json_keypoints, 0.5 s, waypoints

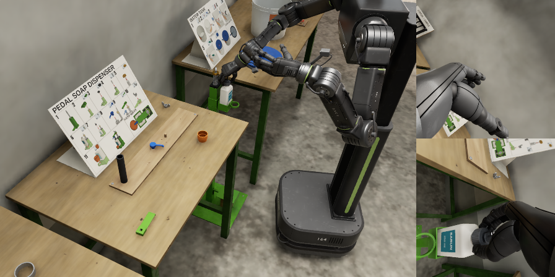R 565 -95 911, 11 -26 -96, 91 42 -1, 26, tips 13 20 104, 20 58 105, 5 58 106, -8 33 49, -18 33 45. L 429 367 1350, 55 -82 16, -83 -56 -6, 81, tips 13 10 103, 18 -89 104, 3 -89 105, -11 -90 102, -24 -88 86. Base. Camera 512 1450 1934, 6 -74 -67, -99 -11 3
{"right": {"points": [552.6, -63.8, 1025.8, 544.8, -104.5, 910.8, 586.1, -85.1, 910.2], "thumb": [12.9, 19.9, 104.3], "index": [20.1, 58.3, 105.2], "middle": [4.7, 58.0, 105.5], "ring": [-8.0, 33.2, 49.4], "little": [-17.7, 32.9, 44.6]}, "left": {"points": [363.2, 465.6, 1330.5, 387.2, 338.7, 1346.9, 470.3, 395.2, 1352.9], "thumb": [12.6, 10.3, 103.3], "index": [17.8, -89.0, 104.3], "middle": [3.3, -89.5, 105.3], "ring": [-10.6, -90.1, 102.1], "little": [-23.7, -87.9, 85.7]}, "base": [0.0, 0.0, 0.000]}

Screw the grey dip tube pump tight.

{"right": {"points": [560.5, -60.8, 1026.3, 549.9, -97.3, 911.4, 580.4, -92.7, 911.3], "thumb": [15.5, 42.3, 97.2], "index": [18.4, 48.6, 102.1], "middle": [4.4, 46.1, 101.3], "ring": [-8.0, 34.2, 47.7], "little": [-17.7, 33.9, 43.9]}, "left": {"points": [363.4, 465.9, 1330.6, 387.4, 339.0, 1346.9, 470.5, 395.4, 1352.8]}, "base": [0.0, -0.1, 0.000]}
